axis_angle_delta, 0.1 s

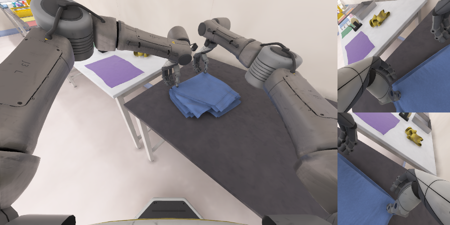R 831 -196 67, -24 -21 -95, 72 62 -32, 36, tips 14 24 134, 25 77 135, 6 77 135, -12 77 131. L 704 -30 66, -26 -19 -95, -78 -54 32, 36, tips 14 -25 134, 25 -77 135, 7 -77 135, -11 -77 131. Base. Head 0 49. Camera 136 0 480, 66 0 -75, 0 -100 0

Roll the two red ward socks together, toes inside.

right position: 0.7 0.5 0.0; rotation: 0.70 -0.71 0.01 2.6; gripper: 3.6; thumb: 0.0 -0.1 0.0; index: 0.0 0.1 0.0; middle: 0.0 0.1 0.0
left position: 0.7 0.5 0.0; rotation: 0.55 -0.84 0.00 2.9; thumb: 0.0 0.0 0.0; index: 0.0 -0.1 0.0; middle: 0.0 0.0 0.0; ring: 0.0 0.1 0.0
base: 0.0 0.0 0.0
head: 0.1 0.0
